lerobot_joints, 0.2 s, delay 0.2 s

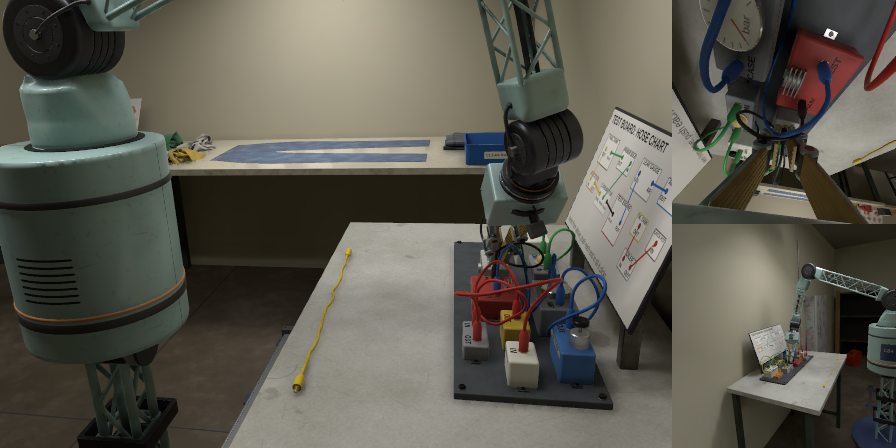R joints 92 63 103 64 44 -160, 222 -725 77, 64 10 -77, -15 99 0, 12. Torso joints 348. Base. Camera -886 -612 501, 93 18 -31, 17 -98 -5
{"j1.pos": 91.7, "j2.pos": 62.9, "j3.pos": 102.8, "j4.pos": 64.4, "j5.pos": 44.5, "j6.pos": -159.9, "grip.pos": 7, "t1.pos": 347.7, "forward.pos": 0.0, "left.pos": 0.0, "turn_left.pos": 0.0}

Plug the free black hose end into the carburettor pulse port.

{"j1.pos": 91.6, "j2.pos": 63.6, "j3.pos": 102.7, "j4.pos": 65.0, "j5.pos": 43.7, "j6.pos": -160.5, "grip.pos": 0, "t1.pos": 347.4, "forward.pos": 0.0, "left.pos": 0.0, "turn_left.pos": 0.0}
